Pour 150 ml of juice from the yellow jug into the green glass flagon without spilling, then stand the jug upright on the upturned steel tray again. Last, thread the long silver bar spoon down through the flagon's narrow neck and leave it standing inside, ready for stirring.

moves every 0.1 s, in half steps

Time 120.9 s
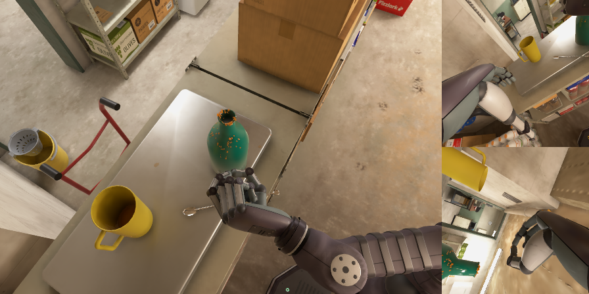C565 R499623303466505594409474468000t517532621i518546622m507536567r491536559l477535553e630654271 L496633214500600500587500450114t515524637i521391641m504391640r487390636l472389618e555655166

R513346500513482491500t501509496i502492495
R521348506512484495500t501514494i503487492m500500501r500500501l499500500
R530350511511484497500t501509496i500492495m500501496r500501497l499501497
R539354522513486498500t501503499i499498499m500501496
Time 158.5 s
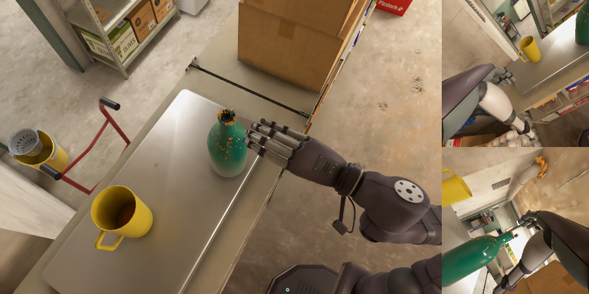C565 R524642319453560564424435505114t515462629i521623632m504623632r487624627l470624609e658660275 L496633214500600500587500450114t515524637i521391641m504391640r487390636l472389618e555655166

R515522507456516527500
R514522508456516527500
R514524510456516527500
R512524510456516527500
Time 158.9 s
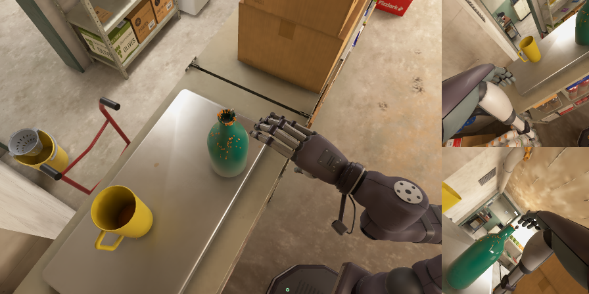C565 R526646320449567554435429527114t515462629i521623632m504623632r487624627l470624609e660660274 L496633214500600500587500450114t515524637i521391641m504391640r487390636l472389618e555655166

R510524509456516528500
R507524511458518529500
R507524512458518529500
R506524514458520527500
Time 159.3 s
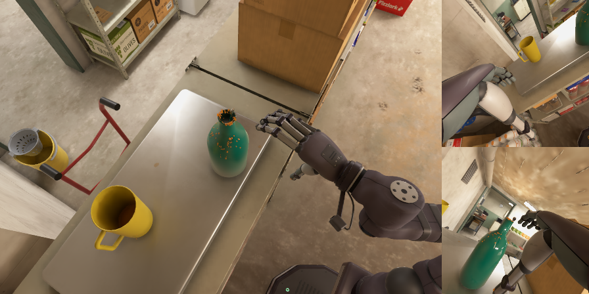C565 R527650321442570542451429551114t515462629i521623632m504623632r487624627l470624609e661661274 L496633214500600500587500450114t515524637i521391641m504391640r487390636l472389618e555655166

R504526514458520527500
R502526513458520527500
R500528515458520527500
R499528516458520527500
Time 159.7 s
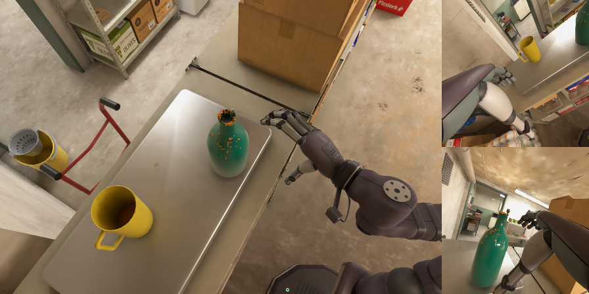C565 R527654323436569534465435568114t515462629i521623632m504623632r487624627l470624609e661661274 L496633214500600500587500450114t515524637i521391641m504391640r487390636l472389618e555655166

R497530518458522527500
R497530518458522527500
R494530519460524528500
R492530519460524528500
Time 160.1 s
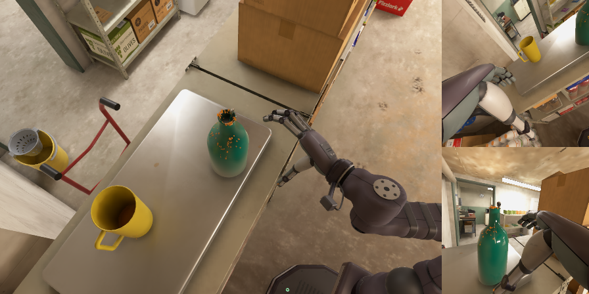C565 R526658325430566526482449584114t515462629i521623632m504623632r487624627l470624609e660660274 L496633214500600500587500450114t515524637i521391641m504391640r487390636l472389618e555655166

R492530520460524528500
R490532520461524526500
R492532520461524526500
R490530520461524526500
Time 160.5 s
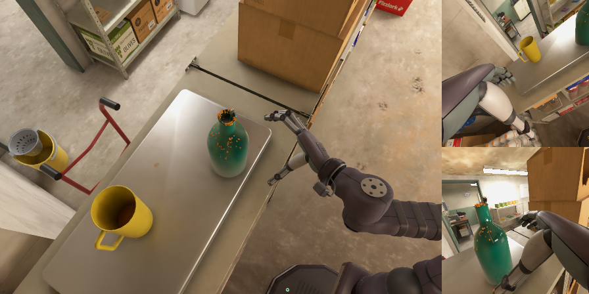C565 R524664329423560521502469595114t515462629i521623632m504623632r487624627l470624609e657659274 L496633214500600500587500450114t515524637i521391641m504391640r487390636l472389618e555655166

R490530520461524526500
R490528518463524524500
R493524517466520521500
R495520511473516519500
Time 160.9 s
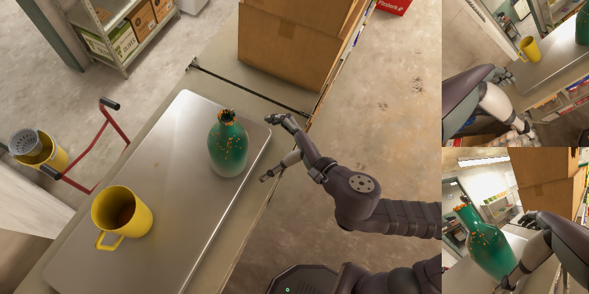C565 R522668332418554520517489598114t515462629i521623632m504623632r487624627l470624609e654658274 L496633214500600500587500450114t515524637i521391641m504391640r487390636l472389618e555655166

R496514507479512513500
R499508504487508509500
R499504502
hold
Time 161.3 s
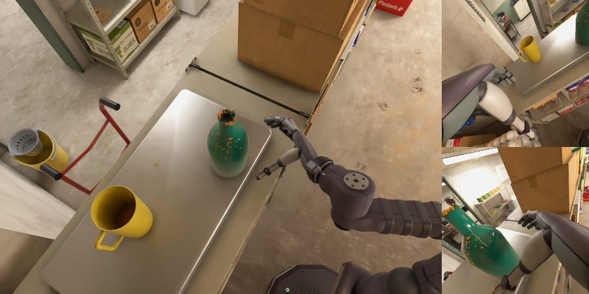C565 R521670333416550519522499598114t515462629i521623632m504623632r487624627l470624609e652658275 L496633214500600500587500450114t515524637i521391641m504391640r487390636l472389618e555655166

hold
hold
R492502500t500503502i500497502m500497502r500497502l500497502
R479506502t500506503i500496501m500498500
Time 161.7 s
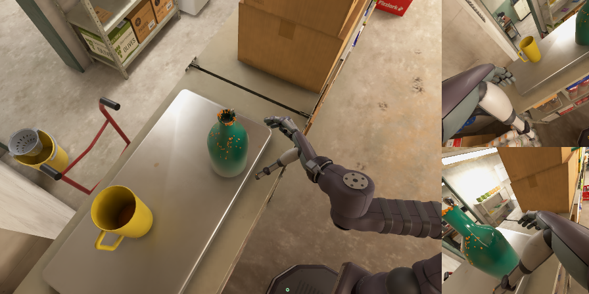C565 R521670333416550519522500597114t515462629i521623632m504623632r487624627l470624609e652658275 L496633214500600500587500450114t515524637i521391641m504391640r487390636l472389618e555655166

R457512506t500502502i500498502m500497502
R438518511t500505502i500497501m500498500r500496503l500499501
R427522514t500515506i500491502m500495501
R425522515t500502501i500497502m500497503
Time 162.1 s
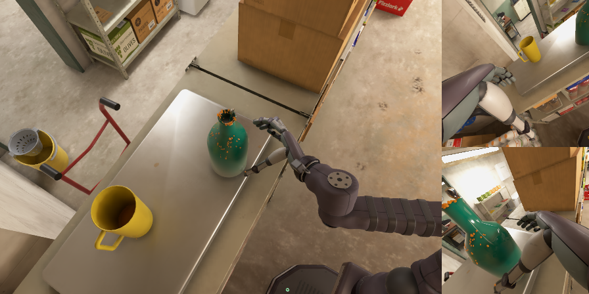C565 R513672335416550519522500597114t515471634i521616635m504619633r488618631l471618614e644657276 L496633214500600500587500450114t515524637i521391641m504391640r487390636l472389618e555655166

R429520512t500505503i500497502m500499501
R438514511t500491497i500503501m500500502
R450510508t500501501i500499501m500498501
R460506507t500519506i500489503m500492502
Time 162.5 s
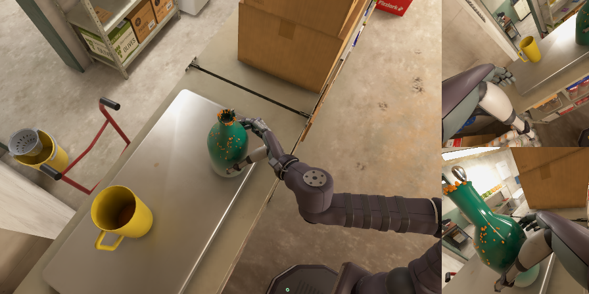C565 R502675337416550519522500597114t515470635i521616637m504617636r488618632l471618614e634656277 L496633214500600500587500450114t515524637i521391641m504391640r487390636l472389618e555655166

R475504505t500498499i500501500m500500501
Rm500503500
Rt500486494
Rt500496497
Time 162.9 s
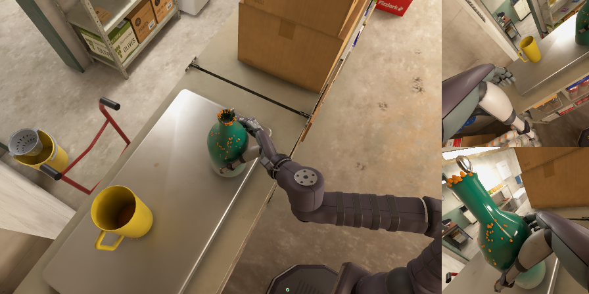C565 R499676338416550519522500597114t515469634i521616637m504617637r488618632l471618614e631656278 L496633214500600500587500450114t515524637i521391641m504391640r487390636l472389618e555655166

hold
Rt500510505i500487504m500487504r500488504l502486507
Rt500509505l502484507
Ri500490503m500489503r500489503l501489504
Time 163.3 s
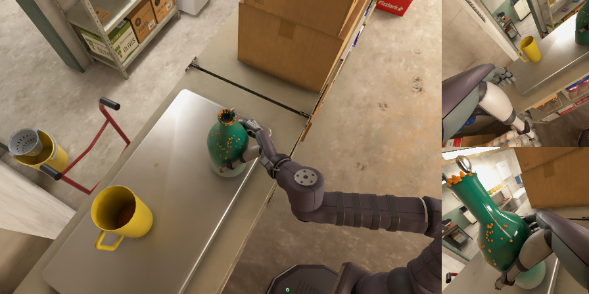C565 R499676338416550519522500597114t515473636i521609639m504609639r488611634l472609619e631656278 L496633214500600500587500450114t515524637i521391641m504391640r487390636l472389618e555655166

Rt500498499i500488500m500488500r500488501l500491501
Rt501498499i500499500m499500500r500494500l500491500
Rt501514504i500495501m500498500l500502500
Rt501535508i500489501m500495500
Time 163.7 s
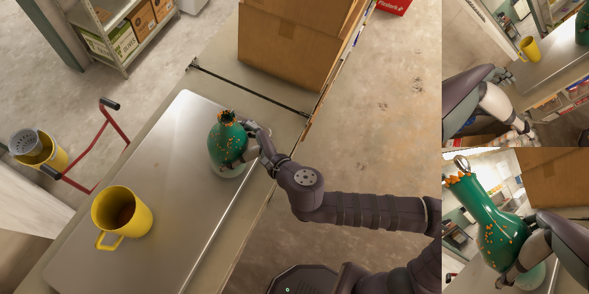C565 R499676338416550520522500597111t515477637i521601641m504604640r488599636l473597621e631656278 L496633214500600500587500450114t515524637i521391641m504391640r487390636l472389618e555655166

Rt501543507i499477501m500488500
Ri499476501m500487500r500499500
Rt500543505i499469498m501480499r500492501l500493500
hold
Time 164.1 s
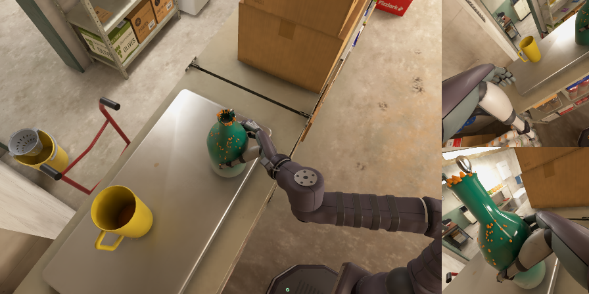C565 R499676338416550519522500597105t515482640i521601641m503604640r487600636l473602621e631656278 L496633214500600500587500450114t515524637i521391641m504391640r487390636l472389618e555655166

hold
Ri499471498
hold
hold
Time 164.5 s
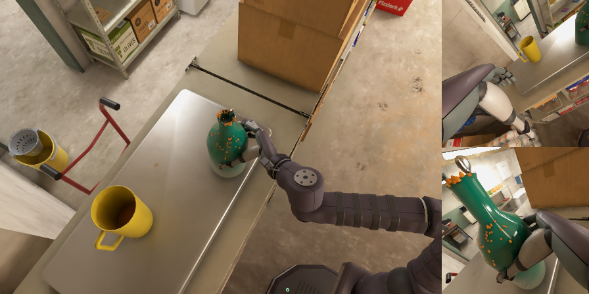C565 R499676338416550520522500597105t515481639i522600641m504603640r487598636l473596621e631656278 L496633214500600500587500450114t515524637i521391641m504391640r487390636l472389618e555655166

hold
hold
hold
hold
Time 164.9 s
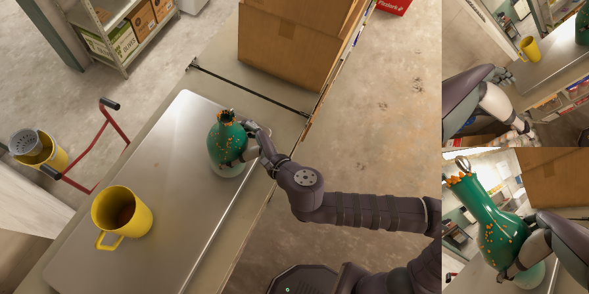C565 R499676338416550520522500597105t515481639i522600641m504603640r487598636l473596621e631656278 L496633214500600500587500450114t515524637i521391641m504391640r487390636l472389618e555655166

hold
R502490499
R502482501
R497468503
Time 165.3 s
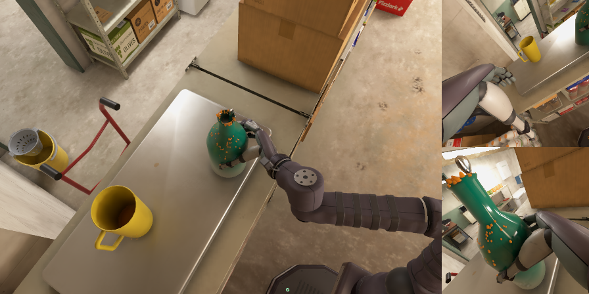C565 R499676338416551520522500597105t515481639i521600641m504603640r487598636l473596621e630656278 L496633214500600500587500450114t515524637i521391641m504391640r487390636l472389618e555655166

R491458510
R480456519
R465464531
R453472546t504543506i498471499r501494500
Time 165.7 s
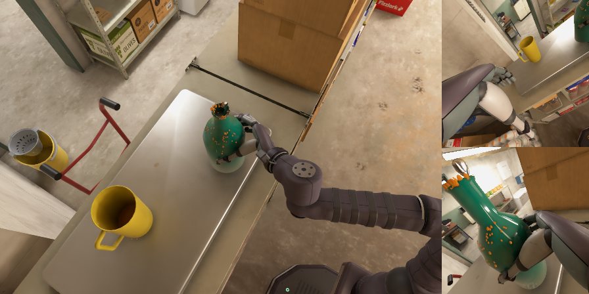C565 R496671341416551519522500597105t512481639i521600641m503603640r487599636l473596621e627656278 L496633214500600500587500450114t515524637i521391641m504391640r487390636l472389618e555655166

R441482557
R434488566
R430492567
R429492568
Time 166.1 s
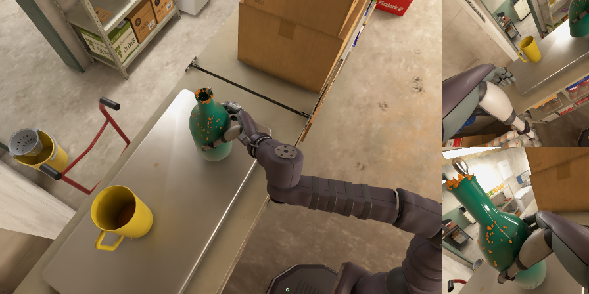C565 R486670350416551519522500598105t513482639i520601641m503603640r487599636l473596621e614659280 L496633214500600500587500450114t515524637i521391641m504391640r487390636l472389618e555655166

R431492569t503541505
R435492564
R443494558
R455502545
